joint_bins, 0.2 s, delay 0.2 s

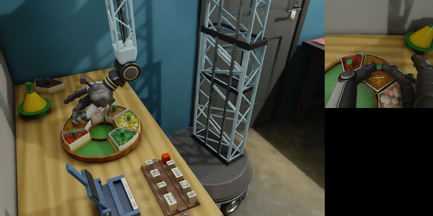R joints -13 85 -4 102 23 -55 97, 749 14 895, 74 -22 -64, -27 -96 1, 11, tips 0 -17 175, 30 95 176, 0 16 178, -30 96 176. Torso joints 894. Camera 983 915 1525, -48 -68 -56, -82 58 0

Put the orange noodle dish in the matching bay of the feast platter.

128 128 128 128 128 128 128 21 128 111 135 128 128 128 128 155 142 128 128 128 128
